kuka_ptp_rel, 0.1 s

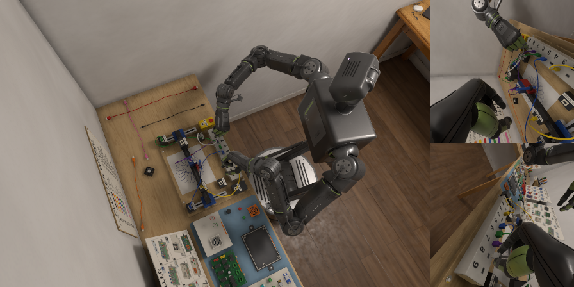R joints 45 49 -52 106 85 -55 -72, 480 -124 81, 48 14 -87, -22 97 4, 0, tips 15 36 124, 16 57 126, 7 45 63, -10 43 56, -22 42 51. L joints 44 28 -28 128 43 -90 -33, 486 110 236, 64 17 -75, -26 96 0, 7, tips 15 -31 124, 15 -63 125, 6 -43 74, -10 -40 66, -21 -39 60. Torso joints 461. Base. Camera 627 468 1424, -9 -37 -92, -99 17 3

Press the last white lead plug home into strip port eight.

R: PTP_REL {A1 0.34, A2 -0.38, A3 -0.29, A4 -0.48, A5 -0.03, A6 -0.63, A7 -0.05}
R: GRIP(0.2)
L: GRIP(7.8)
